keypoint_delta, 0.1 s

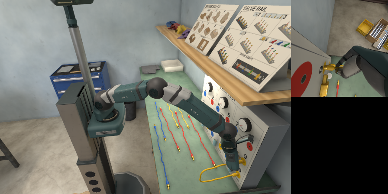R 413 720 506, 49 75 44, -23 60 -76, 0, tips 11 38 123, 16 55 125, 6 44 67. Base. Camera 909, -3 52 86, 100 6 0

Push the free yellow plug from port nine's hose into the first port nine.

R485494494509485516498515479t505480501i499521499m500498505 B500500500
